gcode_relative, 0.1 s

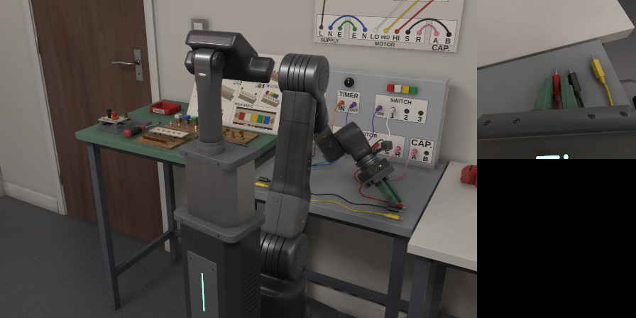R 453 -134 19, -4 -71 -71, -100 5 0, 12. Base. Camera -795 -580 671, 71 59 -38, 63 -78 -2

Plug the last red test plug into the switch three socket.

G91 G1 X0.5 Y0.8 Z7.6 A0.0 B0.0 C1.9 S0.3
